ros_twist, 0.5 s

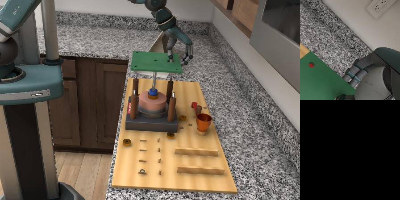R 252 610 1180, -2 -6 -100, 32 94 -7, 21, tips 15 28 124, 24 64 125, 7 64 125. Base. Camera 1145 179 1556, -82 31 -49, 31 95 8

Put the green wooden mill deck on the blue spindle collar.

twist: {linear: {x: 0.003, y: 0.000, z: -0.026}, angular: {x: -0.01, y: 0.01, z: -0.02}}
gripper: {position: 0.006}
thumb: {thumb_x: 0.000, thumb_y: 0.000, thumb_z: 0.000}
index: {index_x: 0.000, index_y: 0.000, index_z: 0.000}
middle: {middle_x: 0.000, middle_y: 0.000, middle_z: 0.000}
cmd_vel: {linear: {x: 0.000, y: 0.000}, angular: {z: 0.000}}
